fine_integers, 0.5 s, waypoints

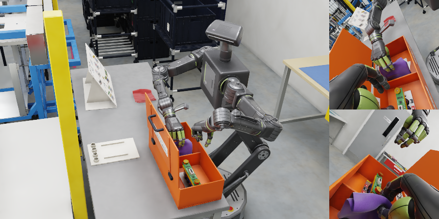R 348 328 124, -4 46 -89, -9 88 46, 2, tips 16 42 122, 24 59 124, 6 59 124, -10 43 56, -22 42 51. L 293 491 261, 0 0 -100, -37 93 0, 31, tips 15 -24 125, 24 -69 125, 6 -70 125, -10 -40 67, -22 -39 59. Base. Camera 775 1671 1257, -21 -81 -55, -97 23 3
34761,32850,12404,1523,-30322,-7366,211,1572,4157,12236,2391,5868,12436,632,5869,12423,-1006,4273,5593,-2175,4153,5092,29260,49083,26072,5882,-30814,30,3082,1497,-2381,12451,2390,-6925,12492,617,-7000,12541,-987,-4015,6657,-2152,-3870,5926,0,0,0

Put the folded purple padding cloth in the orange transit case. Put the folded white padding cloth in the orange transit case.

34932,31640,11884,1482,-30303,-7225,0,1744,5582,11655,2240,5134,12181,578,5081,12074,-1019,4294,5556,-2139,4152,5098,29260,49090,26068,5881,-30814,31,3105,1507,-2409,12408,2389,-6945,12496,616,-6965,12565,-989,-4018,6674,-2130,-3871,5927,-17,6,0
